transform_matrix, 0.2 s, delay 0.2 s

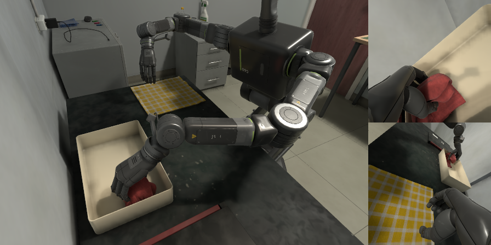R 431 -347 105, 0 0 -100, 50 87 0, 45, tips 15 17 124, 21 77 126, 4 77 125, -12 77 122, -27 80 109. L 779 127 56, 6 -2 -100, -97 23 -7, 30, tips 15 -25 124, 21 -69 125, 4 -70 125, -13 -65 122, -28 -67 109. Base. Camera 886 511 592, -47 -62 -62, -80 60 1
right matrix: -0.867 0.498 -0.001 0.431 0.498 0.867 -0.002 -0.347 0.000 -0.002 -1.000 0.105; gripper: 0.045; thumb: 0.015 0.017 0.124; index: 0.021 0.077 0.126; middle: 0.004 0.077 0.125; ring: -0.012 0.077 0.122; little: -0.027 0.080 0.109
left matrix: -0.227 -0.972 0.065 0.779 -0.974 0.227 -0.016 0.127 0.001 -0.067 -0.998 0.056; gripper: 0.030; thumb: 0.015 -0.025 0.124; index: 0.021 -0.069 0.125; middle: 0.004 -0.070 0.125; ring: -0.013 -0.065 0.122; little: -0.028 -0.067 0.109
base: 0.000 0.000 0.000

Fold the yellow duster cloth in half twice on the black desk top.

right index: 0.021 0.078 0.125; ring: -0.012 0.078 0.122
left matrix: -0.227 -0.972 0.065 0.777 -0.974 0.227 -0.015 0.118 0.000 -0.066 -0.998 0.034; gripper: 0.029; thumb: 0.015 -0.026 0.124; little: -0.028 -0.068 0.109
